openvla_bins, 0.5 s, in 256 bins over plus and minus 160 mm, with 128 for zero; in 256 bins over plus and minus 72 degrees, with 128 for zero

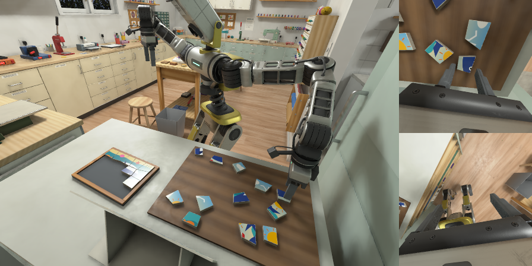R -258 -376 937, -4 83 55, -46 -50 73, 110. L 287 181 574, -4 83 55, 47 -47 74, 46. Base. Camera 510, 4 -83 -55

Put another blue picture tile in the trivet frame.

128 128 128 128 128 128 255 127 141 136 128 128 128 107 128 128 128
